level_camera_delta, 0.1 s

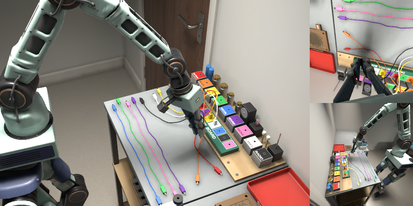R 142 883 845, 33 94 -2, -68 26 68, 11. Base. Camera 1009, 0 67 74, 100 0 0

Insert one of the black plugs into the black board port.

R512509514514511494489
